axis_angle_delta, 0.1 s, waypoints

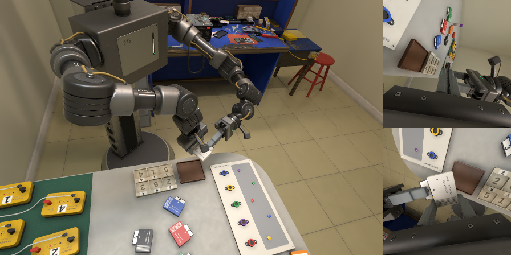R 541 -114 140, 6 30 -95, -13 -94 -30, 49. L 582 -75 149, -12 -94 -31, -5 -30 95, 2. Camera 785 -562 801, -35 58 -74, 79 60 9

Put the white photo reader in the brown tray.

right position: 0.0 0.2 0.1; rotation: 0.60 -0.30 0.74 0.4; gripper: 3.7
left position: -0.1 -0.6 -0.1; rotation: -0.76 0.22 -0.61 0.7; gripper: 0.0
